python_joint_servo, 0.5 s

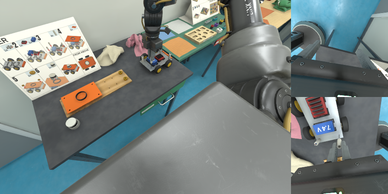R joints 119 44 -128 100 -70 17 50, 525 -383 900, 0 -1 -100, -100 -2 0, 13. L joints 135 52 -132 116 -74 21 -118, 450 400 962, 0 0 -100, 100 9 0, 110. Torso joints 643. Base. Head -36 58. Camera 107 -41 1325, 43 -31 -84, -58 -81 0
right.servo_j([2.075, 0.771, -2.237, 1.744, -1.222, 0.296, 0.881])
right.gripper.move(0.013)
left.servo_j([2.351, 0.910, -2.309, 2.028, -1.300, 0.369, -2.059])
left.gripper.move(0.110)
torso.move(0.643)
base.move(0.000, 0.000, 0.000)
head.move(-0.624, 1.005)

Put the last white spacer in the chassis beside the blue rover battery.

right.servo_j([2.043, 0.773, -2.237, 1.741, -1.202, 0.272, 0.882])
right.gripper.move(0.000)
left.servo_j([2.350, 0.909, -2.309, 2.027, -1.299, 0.369, -2.059])
